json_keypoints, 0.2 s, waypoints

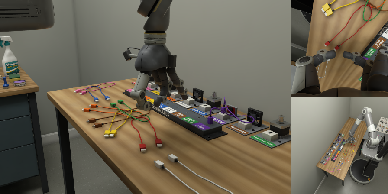R 379 -167 102, -5 -1 -100, 96 26 -5, 19, tips 0 -23 158, 30 122 159, 0 20 160, -30 125 157. Base. Camera -84 -749 378, 57 76 -31, 80 -60 -1
{"arm": {"points": [384.8, -165.8, 221.5, 359.9, -172.6, 102.7, 397.7, -162.3, 100.6], "thumb": [0.0, -22.7, 157.8], "index": [30.3, 122.2, 159.2], "middle": [0.0, 19.8, 159.9], "ring": [-30.3, 125.0, 156.7]}, "base": [0.0, 0.0, 0.000]}

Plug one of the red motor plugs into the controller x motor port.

{"arm": {"points": [385.8, -156.9, 219.9, 359.6, -171.6, 102.1, 397.4, -162.1, 99.0], "thumb": [0.0, -22.3, 157.9], "index": [30.3, 124.8, 156.8], "middle": [0.0, 19.1, 159.7], "ring": [-30.3, 125.1, 156.6]}, "base": [-0.1, 0.0, 0.000]}
